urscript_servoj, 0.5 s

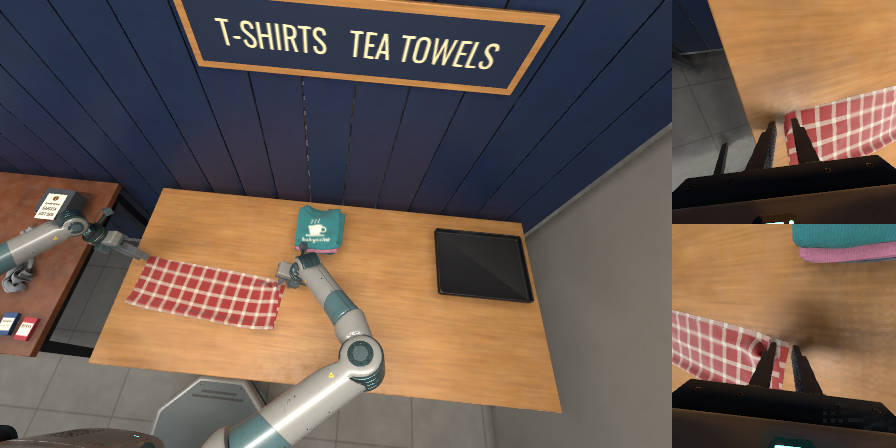R joints 92 56 -113 95 -71 55 -146, 610 -310 831, 3 38 -92, -8 -92 -38, 28. L joints 76 48 -87 86 -80 70 30, 652 255 833, -3 -38 -93, -7 -92 38, 28. Torso joints 682. Base. Camera 278 -496 1970, 47 2 -88, 10 -99 4
servoj([1.6077, 0.9826, -1.9679, 1.6610, -1.2355, 0.9573, -2.5503]) # right
rq_move(199) # right
servoj([1.3326, 0.8348, -1.5168, 1.5023, -1.3883, 1.2254, 0.5216]) # left
rq_move(198) # left
set_torso([0.682])
set_base([0.000, 0.000, 0.0000])

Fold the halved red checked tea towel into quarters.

servoj([1.6038, 1.0001, -1.9599, 1.6467, -1.2261, 0.9725, -2.5819]) # right
servoj([1.3306, 0.8478, -1.5122, 1.4880, -1.3805, 1.2347, 0.4949]) # left
set_base([0.000, 0.000, -0.0001])
